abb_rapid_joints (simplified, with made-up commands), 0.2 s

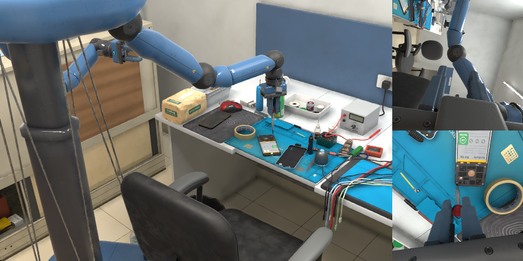R joints 51 42 53 0 -95 -77, 451 -676 875, 1 0 -100, -44 90 -1, 16. L joints -14 22 87 92 -96 19, 473 -112 1097, -35 -94 -1, -1 0 100, 35. Torso joints 686. Base. Camera -1325 -737 1774, 85 19 -49, 19 -98 -4
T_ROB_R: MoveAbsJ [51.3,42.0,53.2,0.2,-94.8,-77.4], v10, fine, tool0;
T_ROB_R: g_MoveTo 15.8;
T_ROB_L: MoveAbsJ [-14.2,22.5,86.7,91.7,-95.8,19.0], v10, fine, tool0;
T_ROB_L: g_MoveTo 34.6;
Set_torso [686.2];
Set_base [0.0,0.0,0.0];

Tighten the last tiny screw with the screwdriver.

T_ROB_R: MoveAbsJ [51.2,42.8,51.1,-0.1,-93.9,-49.9], v50, fine, tool0;
T_ROB_R: g_MoveTo 0.5;
T_ROB_L: MoveAbsJ [-14.3,22.6,86.5,91.6,-95.8,19.0], v10, fine, tool0;
Set_base [-0.1,0.0,0.0];
